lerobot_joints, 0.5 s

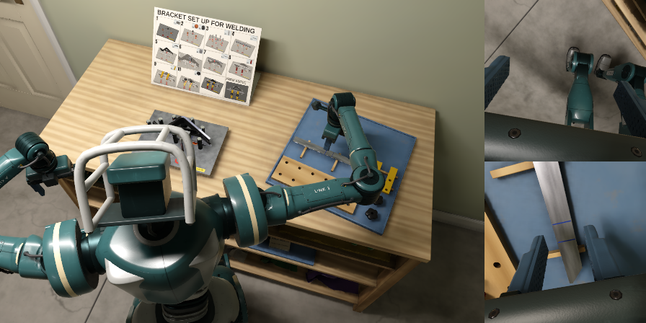R joints 85 98 -88 88 -89 87 -56, 318 -612 76, 0 0 -100, 71 -70 0, 39. L joints 101 69 -88 127 -79 97 -121, 347 269 156, 0 0 -100, 0 -100 0, 110. Torso joints 371. Base. Camera -363 -70 1200, 52 -17 -84, -29 -96 1
{"right_j1.pos": 85.2, "right_j2.pos": 98.0, "right_j3.pos": -88.2, "right_j4.pos": 87.7, "right_j5.pos": -89.1, "right_j6.pos": 87.1, "right_j7.pos": -55.6, "right_grip.pos": 36, "left_j1.pos": 101.3, "left_j2.pos": 69.4, "left_j3.pos": -88.1, "left_j4.pos": 127.2, "left_j5.pos": -79.3, "left_j6.pos": 97.5, "left_j7.pos": -121.5, "left_grip.pos": 100, "t1.pos": 370.8, "forward.pos": 0.0, "left.pos": 0.0, "turn_left.pos": 0.0}

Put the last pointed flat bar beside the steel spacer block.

{"right_j1.pos": 81.5, "right_j2.pos": 97.8, "right_j3.pos": -92.1, "right_j4.pos": 88.0, "right_j5.pos": -88.4, "right_j6.pos": 79.5, "right_j7.pos": -55.1, "right_grip.pos": 36, "left_j1.pos": 101.3, "left_j2.pos": 69.4, "left_j3.pos": -88.1, "left_j4.pos": 127.2, "left_j5.pos": -79.2, "left_j6.pos": 97.5, "left_j7.pos": -121.5, "left_grip.pos": 100, "t1.pos": 370.8, "forward.pos": 0.0, "left.pos": 0.0, "turn_left.pos": 0.0}
